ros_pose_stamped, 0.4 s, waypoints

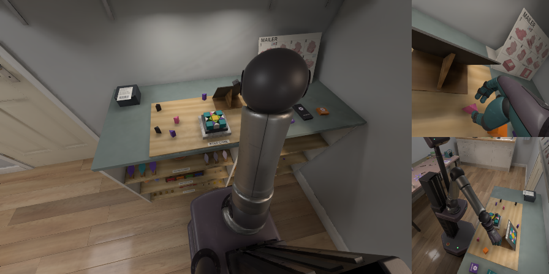R 550 -215 893, 0 0 -100, 87 -49 0, 24, tips 15 27 124, 24 67 125, 6 66 126, -10 40 66, -21 39 59. Base. Head -12 54. Camera 13 138 1418, 57 -12 -81, -20 -98 0
pose: {position: {x: 0.5498, y: -0.2146, z: 0.8930}, orientation: {x: 0.862, y: 0.506, z: 0.002, w: 0.001}}
gripper: {position: 0.0241}
thumb: {thumb_x: 0.0152, thumb_y: 0.0273, thumb_z: 0.1240}
index: {index_x: 0.0240, index_y: 0.0665, index_z: 0.1252}
middle: {middle_x: 0.0064, middle_y: 0.0663, middle_z: 0.1256}
ring: {ring_x: -0.0097, ring_y: 0.0402, ring_z: 0.0657}
little: {little_x: -0.0211, little_y: 0.0387, little_z: 0.0591}
base: {forward: 0.0000, left: 0.0000, turn_left: 0.000}
head: {pan: -0.204, tilt: 0.949}

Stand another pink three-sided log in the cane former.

pose: {position: {x: 0.5503, y: -0.2120, z: 0.8777}, orientation: {x: 0.865, y: 0.503, z: 0.001, w: 0.001}}
gripper: {position: 0.0123}
thumb: {thumb_x: 0.0153, thumb_y: 0.0327, thumb_z: 0.1241}
index: {index_x: 0.0240, index_y: 0.0596, index_z: 0.1252}
middle: {middle_x: 0.0064, middle_y: 0.0587, middle_z: 0.1251}
ring: {ring_x: -0.0098, ring_y: 0.0402, ring_z: 0.0658}
little: {little_x: -0.0208, little_y: 0.0388, little_z: 0.0591}
base: {forward: -0.0001, left: 0.0001, turn_left: 0.000}
